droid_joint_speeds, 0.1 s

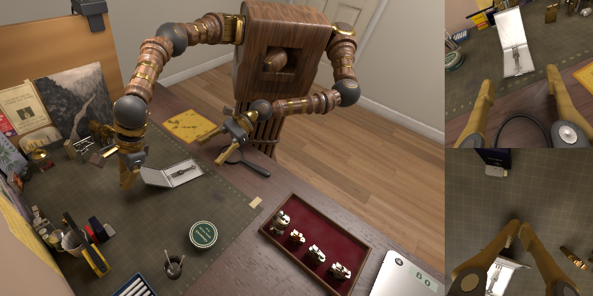R joints 106 34 40 37 -58 -65 -133, 646 -495 55, 21 -17 -96, -77 -63 -5, 0. L joints 80 -7 83 75 31 30 57, 509 -275 46, 47 -76 -45, -85 -53 0, 87. Torso joints 246. Camera 1036 -308 593, -70 9 -71, 4 99 9

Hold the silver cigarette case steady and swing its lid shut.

[0.01, 0.00, -0.01, 0.02, -0.01, 0.00, 0.01, 1.00, -0.05, -0.29, -0.12, -0.59, 0.16, -0.30, -0.15, 0.13, 0.000]
